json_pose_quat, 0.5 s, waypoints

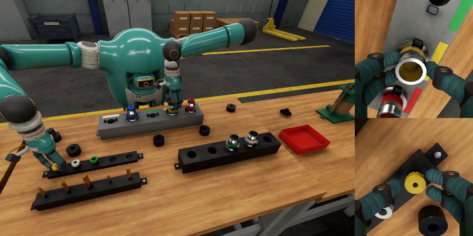R 521 -349 41, 0 0 -100, -65 -76 0, 28, tips 0 -23 146, 12 22 147, -12 22 147. L 348 98 105, 1 1 -100, -94 -33 -1, 25, tips 0 20 145, 12 -23 146, -12 -22 146. Base. Camera 969 -61 549, -74 22 -63, 26 96 3
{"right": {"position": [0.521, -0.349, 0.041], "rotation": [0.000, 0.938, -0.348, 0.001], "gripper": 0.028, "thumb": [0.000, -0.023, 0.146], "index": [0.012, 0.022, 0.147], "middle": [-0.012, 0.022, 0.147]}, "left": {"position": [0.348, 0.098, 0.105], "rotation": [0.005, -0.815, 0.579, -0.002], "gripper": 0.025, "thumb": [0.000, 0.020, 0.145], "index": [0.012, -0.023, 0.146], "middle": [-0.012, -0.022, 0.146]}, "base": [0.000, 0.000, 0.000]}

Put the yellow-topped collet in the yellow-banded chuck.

{"right": {"position": [0.521, -0.348, 0.041], "gripper": 0.013, "thumb": [0.000, -0.015, 0.146], "index": [0.012, 0.014, 0.147], "middle": [-0.012, 0.012, 0.147]}, "left": {"position": [0.348, 0.098, 0.106], "rotation": [0.004, -0.816, 0.579, -0.002], "gripper": 0.030, "thumb": [0.000, 0.023, 0.145], "index": [0.012, -0.026, 0.146], "middle": [-0.012, -0.026, 0.146]}}
